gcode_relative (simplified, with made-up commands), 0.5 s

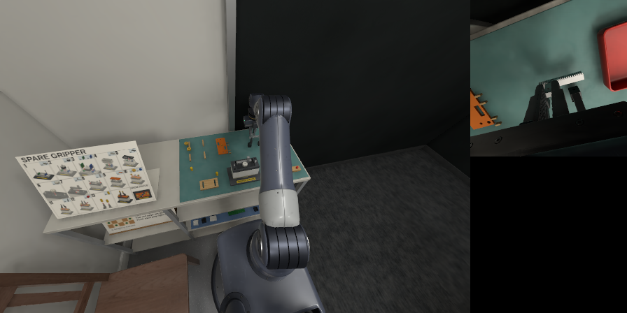R 674 -118 69, 0 0 -100, -4 -100 0, 12. Base. Head -13 52. Camera 15 150 732, 60 -15 -79, -23 -97 1

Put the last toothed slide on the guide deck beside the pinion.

G91 G1 X-37.6 Y19.9 Z71.9 A0.0 B-0.1 C0.2 S0.0
